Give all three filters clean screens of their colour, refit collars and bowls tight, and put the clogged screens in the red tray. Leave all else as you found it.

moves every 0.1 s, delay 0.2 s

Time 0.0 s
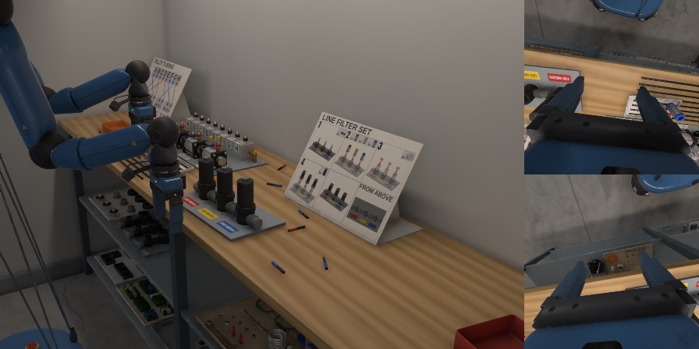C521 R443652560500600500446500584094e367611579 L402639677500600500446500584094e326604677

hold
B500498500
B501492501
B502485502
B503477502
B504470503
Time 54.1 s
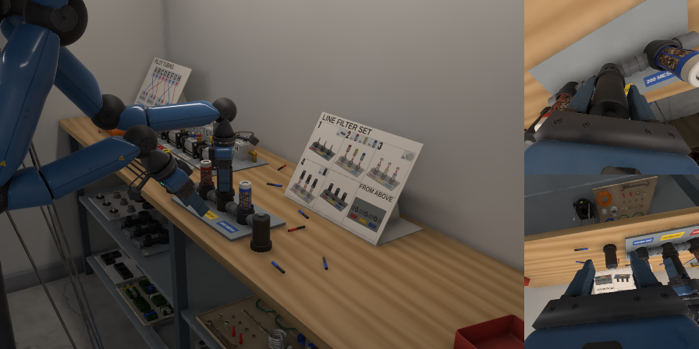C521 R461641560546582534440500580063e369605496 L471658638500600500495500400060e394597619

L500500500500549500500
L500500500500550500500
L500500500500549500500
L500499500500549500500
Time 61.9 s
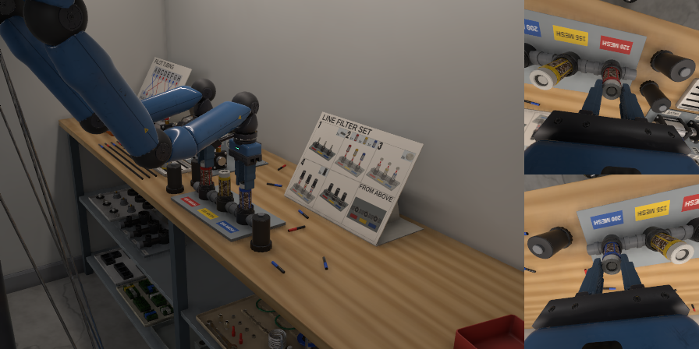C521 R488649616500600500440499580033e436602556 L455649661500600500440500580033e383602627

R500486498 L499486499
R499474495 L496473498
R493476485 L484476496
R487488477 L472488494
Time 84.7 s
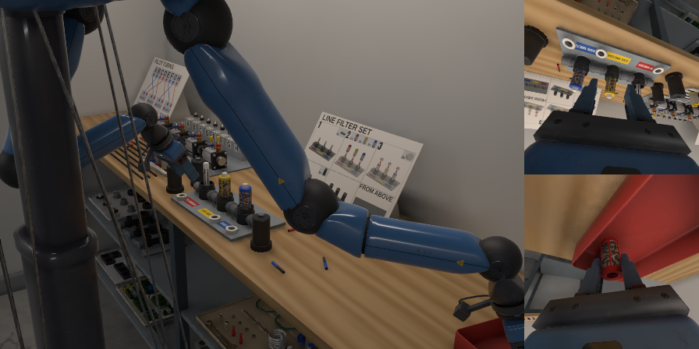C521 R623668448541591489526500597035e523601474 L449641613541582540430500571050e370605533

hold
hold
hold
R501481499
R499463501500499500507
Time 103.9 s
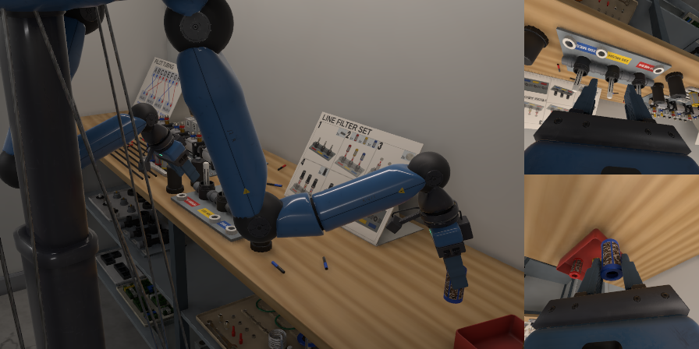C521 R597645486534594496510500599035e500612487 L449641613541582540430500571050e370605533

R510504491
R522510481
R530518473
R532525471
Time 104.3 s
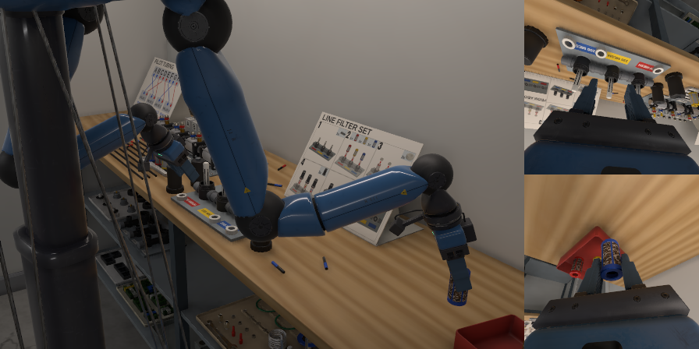C521 R601647483534594496510501599035e504611486 L449641613541582540430500571050e370605533

R524528477
R514527486
R506522494
R502515498
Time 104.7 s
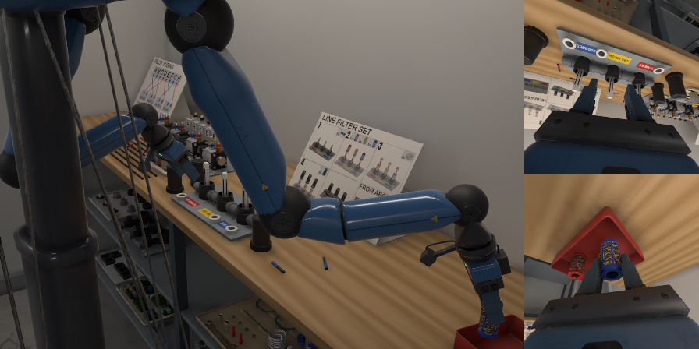C521 R612658473534594496510500599035e512608483 L449641613541582540430500571050e370605533

R501512499
R500513499
R500513500
R500511500500500500514
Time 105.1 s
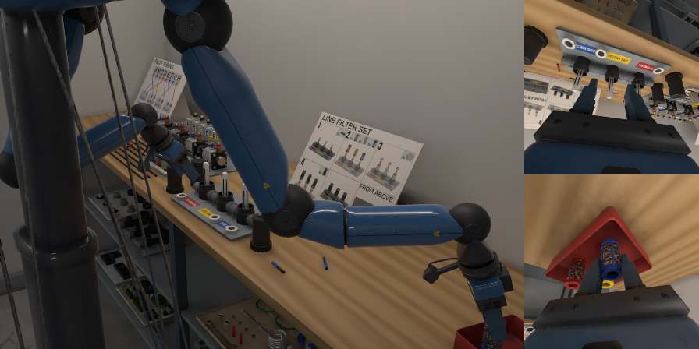C521 R613665472534594496510501599035e514607483 L449641613541582540430500571050e370605533

R500506500
hold
hold
hold
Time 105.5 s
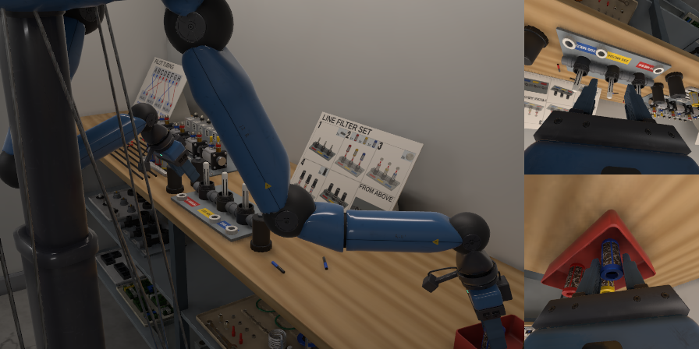C521 R613669472534594496510501599047e514607483 L449641613541582540430500571050e370605533

hold
R500484500
R499468501
R495464506500498500500
R488468514500496499500
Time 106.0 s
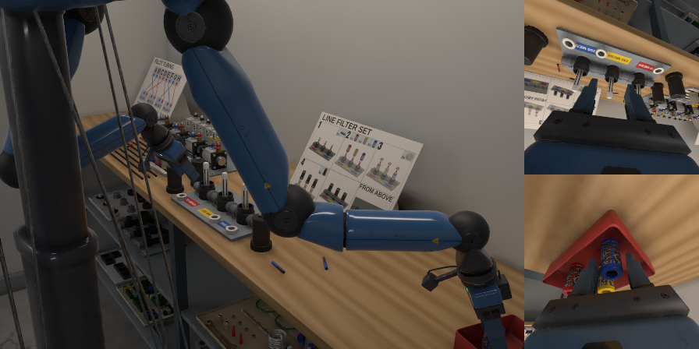C521 R613664472534594496510501599049e513607483 L449641613541582540430500571050e370605533

R477478529500492498500
R465488542500488497500
R459492548500485496500
R457492549501484495500
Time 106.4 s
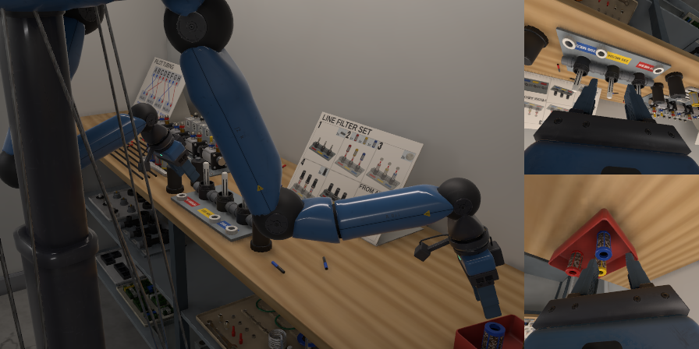C521 R608652479536593498504501600049e507610485 L449641613541582540430500571050e370605533

R455492549501485496500
R453492547501485496500
R452492545502484496500
R451493544502484496500
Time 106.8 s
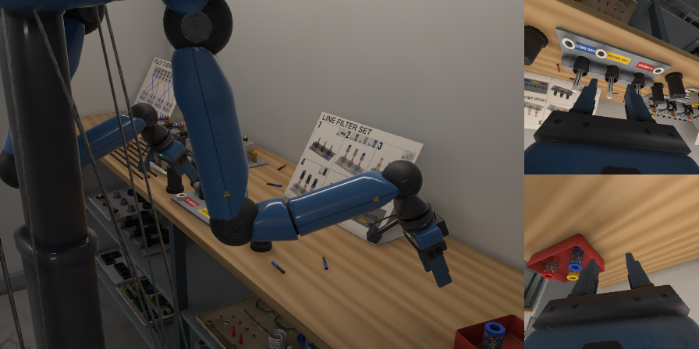C521 R586648502542590509478501598049e482615488 L449641613541582540430500571050e370605533

R449492542502485496500
R447492539502485496500
R448493534503485497500
R453493527503487497500
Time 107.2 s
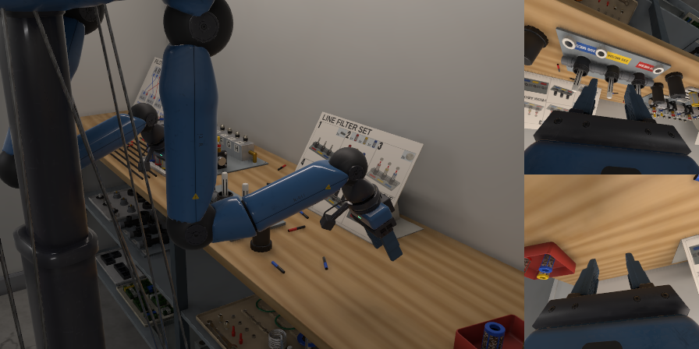C521 R563644521545587521457501590049e462615482 L449641613541582540430500571050e370605533

R464495519502490498500
R472497513502492499500
R465498512502491498500
R455498512502489498500
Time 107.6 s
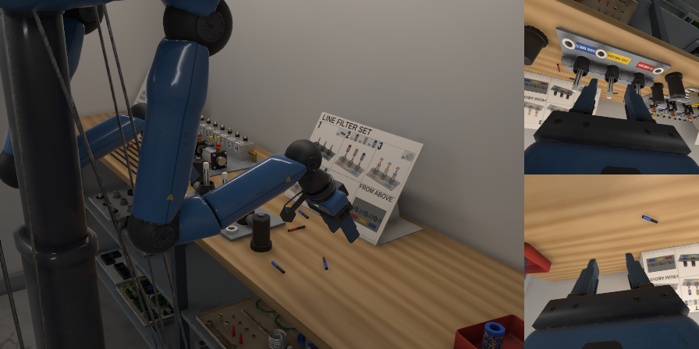C521 R546641530544585530443501582049e454612474 L449641613541582540430500571050e370605533

R460498509502491498500
R472499505502493499500
R485500503
hold
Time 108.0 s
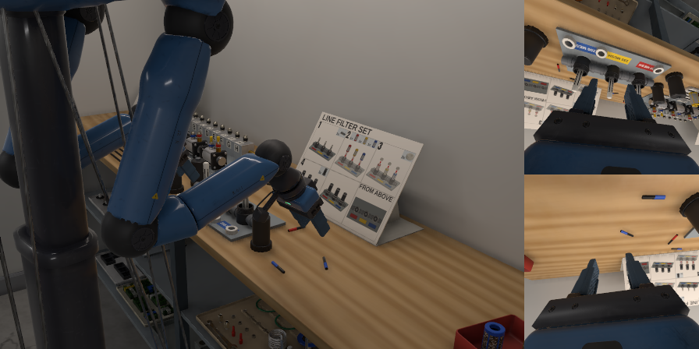C521 R530640535542583538432501573049e446607461 L449641613541582540430500571050e370605533

R501501501
R501501500500500500500
hold
hold
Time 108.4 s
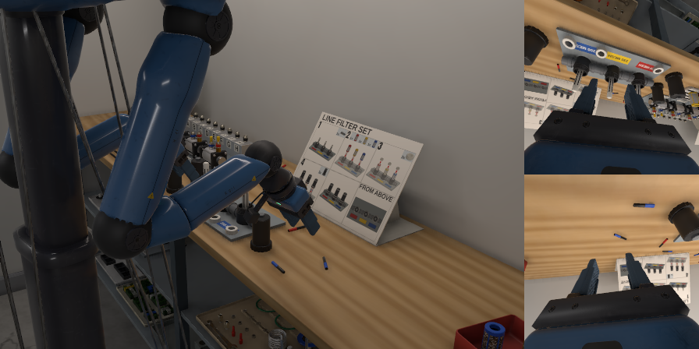C521 R526641535541582540430500571049e445605458 L449641613541582540430500571050e370605533

B499503499
B497508498
B495515496
B494521495
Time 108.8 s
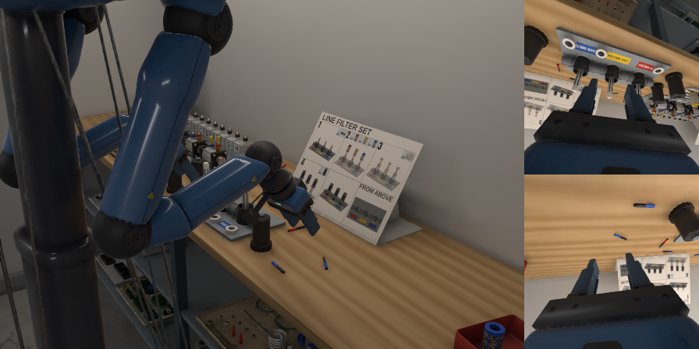C521 R526641535541582540430500571049e444605458 L449641613541582540430500571050e370605533

B492526493
B490530492
B488535491
B487539490
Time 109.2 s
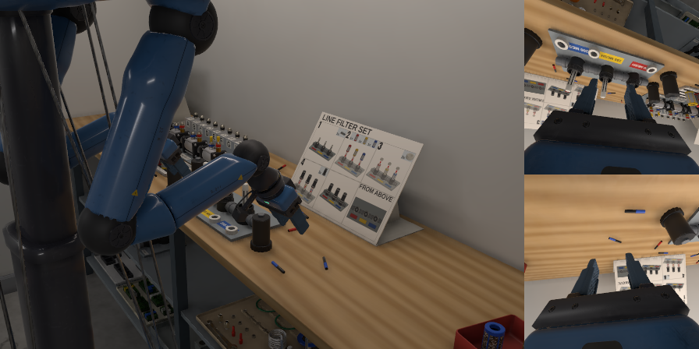C521 R517641538541582539431500573049e431605463 L441641618542582539431500573050e359605540

B487541489
B487543489
B486545489
B485546488
